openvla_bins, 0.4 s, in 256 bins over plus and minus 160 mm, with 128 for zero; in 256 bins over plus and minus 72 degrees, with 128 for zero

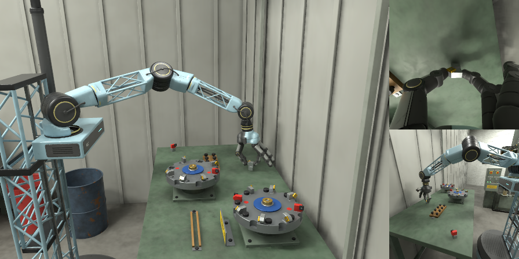R 292 171 1712, 12 96 26, 90 1 -44, 26, tips 0 -25 175, 30 114 166, 0 25 178, -30 114 166. Base. Camera 1595, -3 -95 -31

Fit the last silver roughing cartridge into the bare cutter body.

111 98 111 128 139 132 19 128 128 128 128 120 133 128 128 128 128 120 133 128 128 128
